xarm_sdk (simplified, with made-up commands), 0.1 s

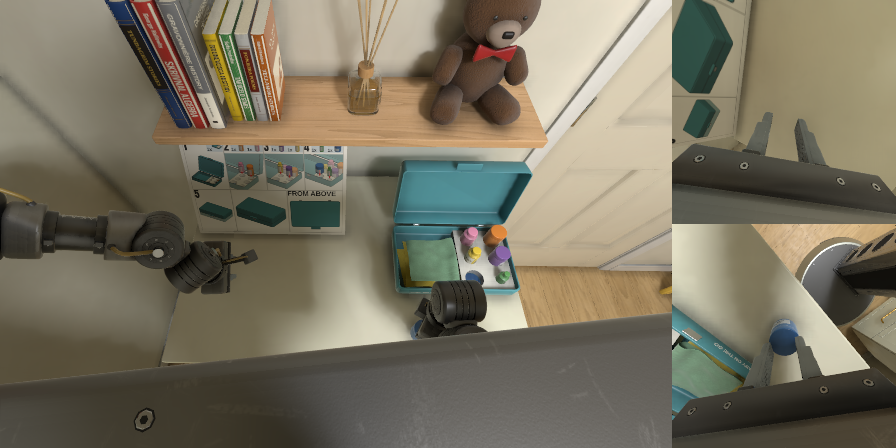R 249 -230 872, 0 0 -100, -79 61 0, 32. L 436 221 886, 37 -4 -93, -93 7 -37, 32. Base. Head -6 60. Camera 116 -7 1619, 49 -5 -87, -10 -99 0
right.set_servo_cartesian([249.0, -229.7, 871.8, 179.9, 0.0, -127.6])
right.set_gripper_position(244)
left.set_servo_cartesian([435.5, 220.9, 885.8, -158.3, -0.6, -94.3])
left.set_gripper_position(249)
base.move(0.0, 0.0, 0.0)
head.move(-5.8, 60.3)

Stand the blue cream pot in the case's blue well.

right.set_servo_cartesian([250.1, -228.7, 862.5, 179.9, 0.1, -127.6])
right.set_gripper_position(492)
left.set_servo_cartesian([435.5, 221.2, 885.7, -158.3, -0.6, -94.3])
base.move(0.1, 0.0, 0.0)
